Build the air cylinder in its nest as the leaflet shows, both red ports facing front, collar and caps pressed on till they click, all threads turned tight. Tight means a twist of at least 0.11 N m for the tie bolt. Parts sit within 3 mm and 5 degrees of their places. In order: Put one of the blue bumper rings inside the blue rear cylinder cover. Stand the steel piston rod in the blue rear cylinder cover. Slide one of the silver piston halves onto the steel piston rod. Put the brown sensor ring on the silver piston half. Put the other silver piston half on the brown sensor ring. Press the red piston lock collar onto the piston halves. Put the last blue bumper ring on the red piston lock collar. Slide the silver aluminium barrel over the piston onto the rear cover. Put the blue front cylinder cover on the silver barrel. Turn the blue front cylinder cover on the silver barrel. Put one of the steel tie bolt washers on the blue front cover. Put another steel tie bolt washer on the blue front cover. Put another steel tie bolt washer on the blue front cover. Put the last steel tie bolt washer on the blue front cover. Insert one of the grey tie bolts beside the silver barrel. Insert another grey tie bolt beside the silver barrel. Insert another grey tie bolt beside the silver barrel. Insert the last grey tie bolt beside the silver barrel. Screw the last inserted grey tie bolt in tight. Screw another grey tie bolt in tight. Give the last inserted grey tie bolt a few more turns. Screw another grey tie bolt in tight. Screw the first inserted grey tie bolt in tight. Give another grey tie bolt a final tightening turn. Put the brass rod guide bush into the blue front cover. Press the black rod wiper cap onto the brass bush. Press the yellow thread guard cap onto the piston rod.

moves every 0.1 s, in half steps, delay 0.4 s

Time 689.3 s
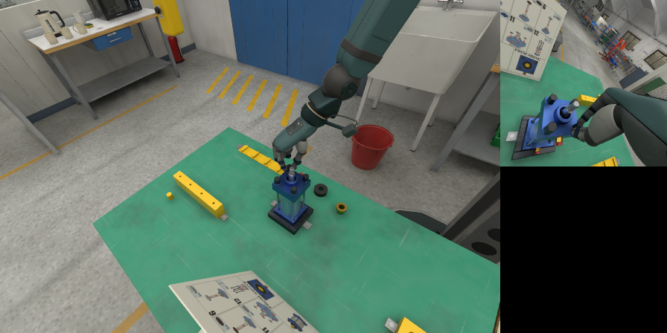C546 R516619357500600500401500484002t517534625i516558627m506545569e590491373

Rt488506500i511494500
Rt496508499i504492499
Rt506512498i497488497
Rt512515497i492484495
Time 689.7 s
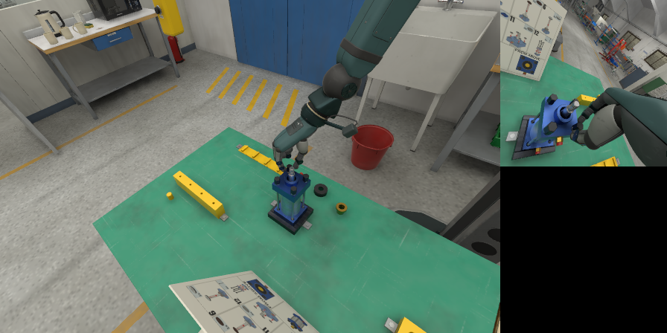C546 R517619357500600500401500484008t514530625i519562626m506545569e590491373

Rt514509499i494489496
Rt513509498
Rt513510497
Rt513512496i496488494
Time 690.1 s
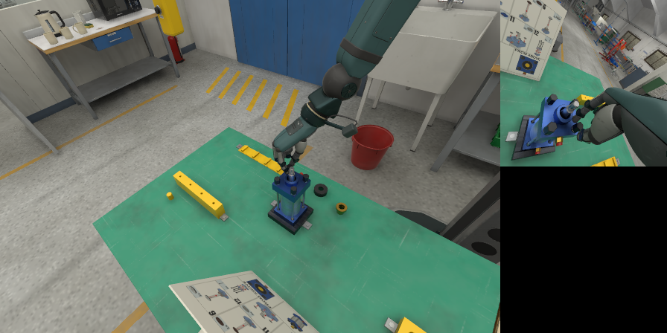C546 R516619357500600500401500484000t505538624i527554626m506545569e590491373

Rt512513495i495487494
Rt512514494i495486493
Rt512516494
hold
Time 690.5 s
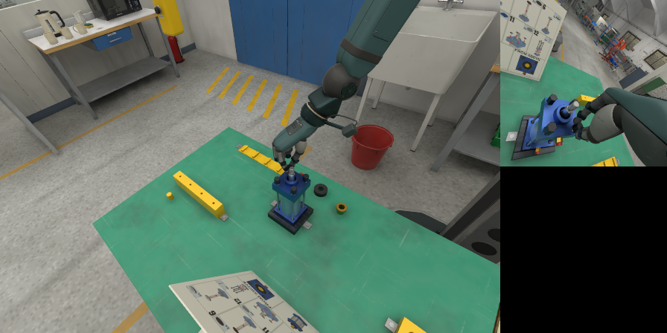C546 R516618357500600500401500484000t508537625i524554626m506545569e590491373

Ri501483494
Rt503500499i499500500
Rt502498499i499503500
Rt501496500i499505500
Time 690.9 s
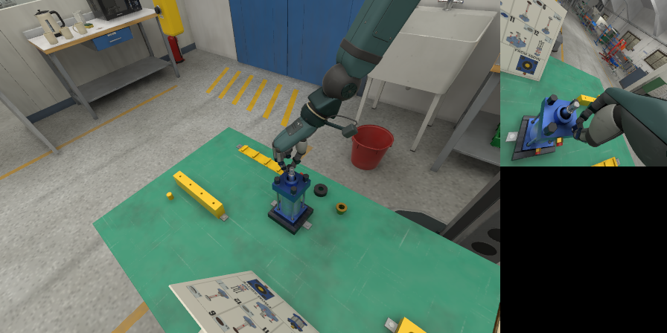C546 R516619357500600500401500484001t512535625i518557626m506545569e590491373

Rt499497500i501503500
Rt493498500i505501500
Rt488502500i510498500
Rt487506500i511495500
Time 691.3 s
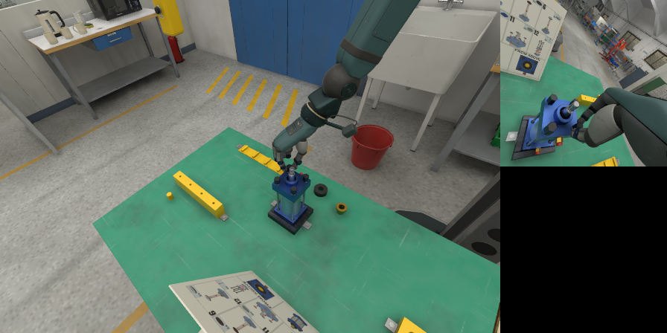C546 R516619357500600500401500484004t517533624i516560626m506545569e590491373

Rt492507500i507493500
Rt502510499i500490498
Rt510514498i494485496
Rt513515497i493484494
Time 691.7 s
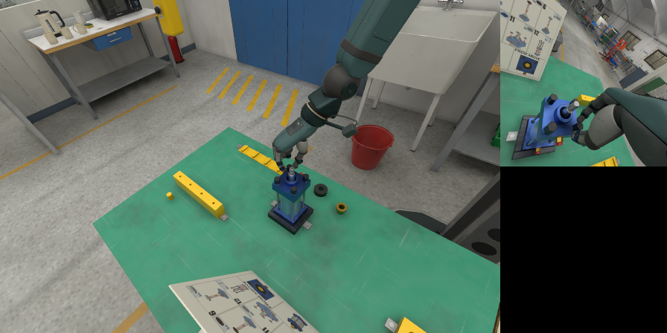C546 R517619357500600500401500484007t511531624i521562626m506545569e590491373

Rt514509498i495489496
hold
Rt513510497i495489495
Rt513512496i495488494
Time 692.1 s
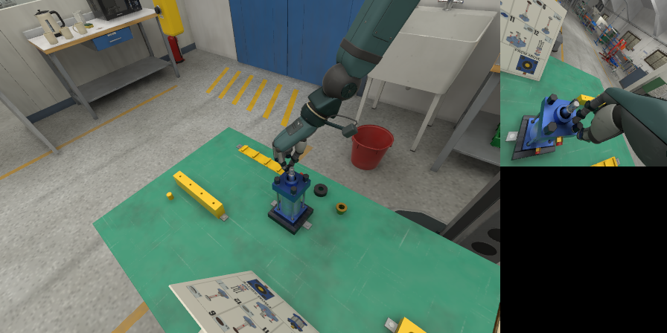C546 R516619357500600500401500484000t506539624i526553626m506545569e590491373

Rt512514494i495486493
Rt512516494
Rt511517493
hold
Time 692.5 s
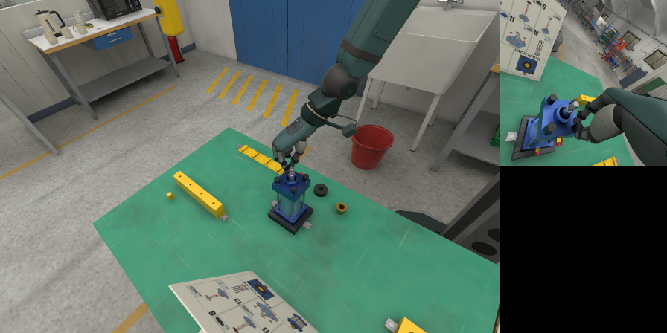C546 R516618357500600500401500484000t508537625i525554626m506545569e590491373

hold
Rt502499500i498502500
Rt502496500i498505500
Rt501496500
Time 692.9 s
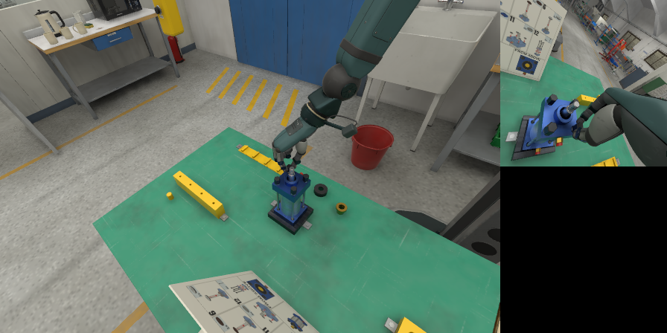C546 R516619357500600500401500484002t514535625i517558626m506545569e590491373

Rt496497500i504503500
Rt490501500i509499500
Rt487505500i512496500
Rt490507500i509494500
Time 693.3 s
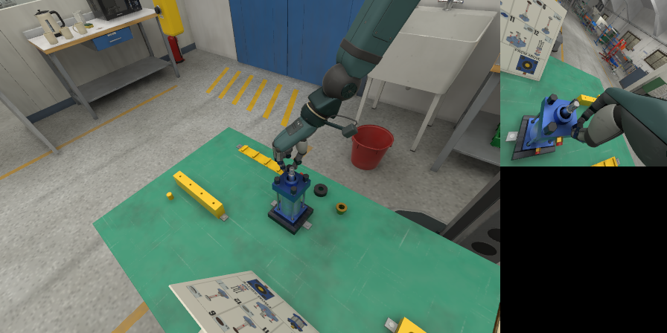C546 R516619357500600500401500484004t517533625i516560626m506545569e590491373

Rt498509499i503492499
Rt507512498i496487497
Rt512515497i493484495
Rt514509498i494489496
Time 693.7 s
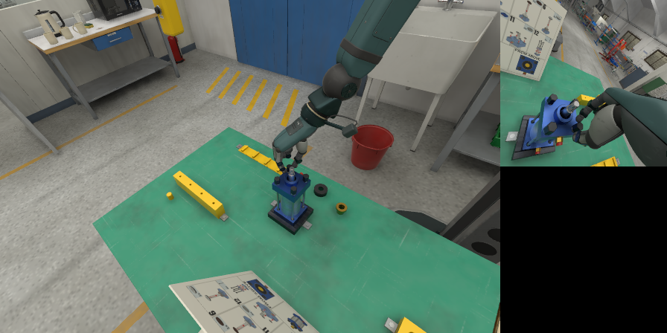C546 R516619357500600500401500484006t509532625i524561626m506545569e590491373

R500500500
Rt513510497
Rt513512496i496488494
Rt512514495i496487494
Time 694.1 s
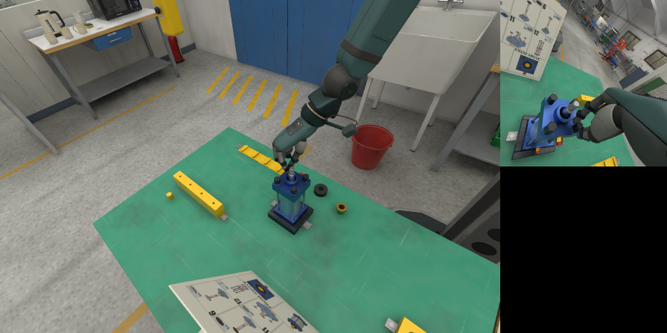C546 R516619357500600500401500484000t506539624i526553626m506545569e590491373

Rt512515494i496486493
Rt511516493
Rt510518493i499484493
Ri501483494
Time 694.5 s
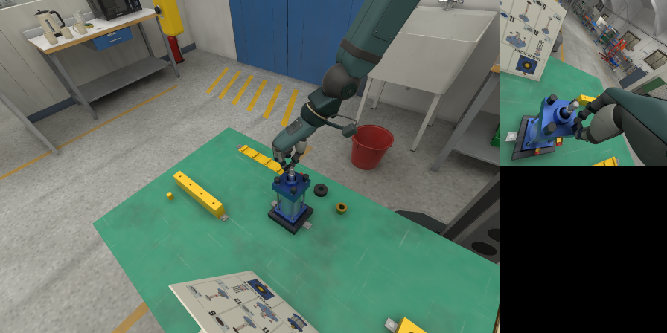C546 R516618357500600500401500484000t509537625i523555626m506545569e590491373

Rt503500500i499501500
Rt502497500i499504500
Rt502495500i499505500
Rt498497500i501503500
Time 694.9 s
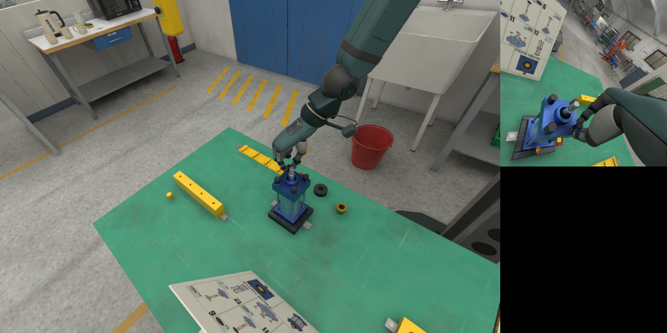C546 R516619357500600500401500484002t514535624i517558626m506545569e590491373

Rt492499500i506501500
Rt488503500i511497500
Rt488506500i511494500
Rt494508499i506493499
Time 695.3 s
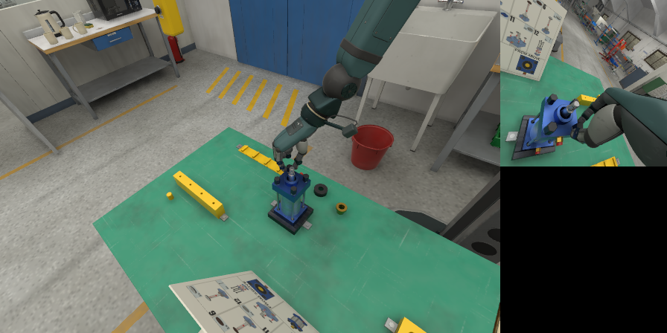C546 R516619357500600500401500484006t517532625i516561626m506545569e590491373

Rt503511499i498489498
Rt511514497i493485495
Rt512514497i493485495
Rt513509498i495490496
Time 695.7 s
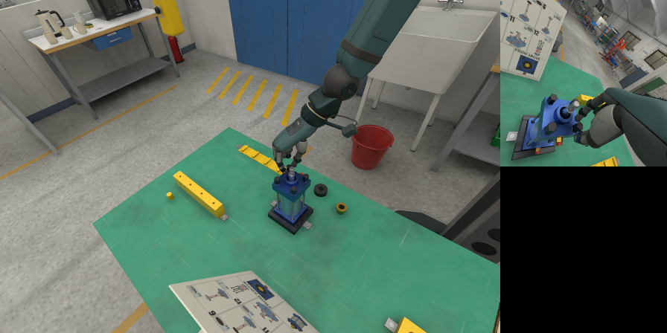C546 R516619357500600500401500484006t508532625i524561626m506545569e590491373

Rt513509498
Rt514511497i497489495
Rt513513495i496487494
Rt512514494
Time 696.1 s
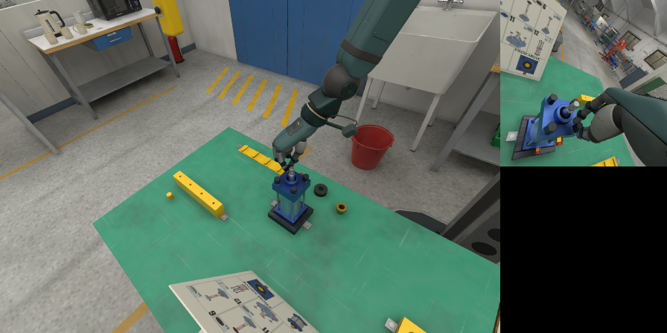C546 R516619357500600500401500484000t506539624i524554626m506545569e590491373

Rt512516493i497485493
hold
Ri500483494
hold
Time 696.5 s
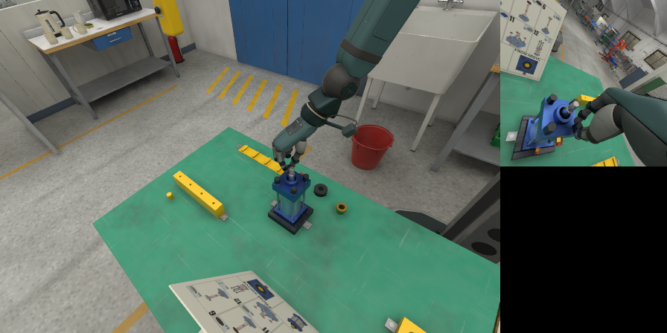C546 R516618357500600500401500484000t509537625i523556626m506545569e590491373

Rt503498500i497502500
Rt502495500i498505500
Rt500496500i500505500
Rt495498500i505503500
